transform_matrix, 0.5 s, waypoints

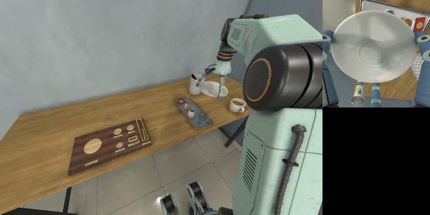R 446 -258 234, 0 0 -100, 94 -33 0, 142, tips 0 -84 145, 67 38 147, -68 38 147. Base. Head -22 43. Camera 91 179 550, 68 -27 -68, -37 -93 0
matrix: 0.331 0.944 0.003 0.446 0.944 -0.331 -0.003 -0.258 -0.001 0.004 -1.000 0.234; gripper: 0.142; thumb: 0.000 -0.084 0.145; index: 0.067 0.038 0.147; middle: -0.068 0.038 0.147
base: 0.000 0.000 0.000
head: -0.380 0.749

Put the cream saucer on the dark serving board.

matrix: 0.349 0.937 0.005 0.463 0.937 -0.349 -0.003 -0.076 -0.001 0.006 -1.000 0.199; gripper: 0.129; thumb: 0.000 -0.075 0.148; index: 0.050 0.031 0.151; middle: -0.051 0.031 0.151
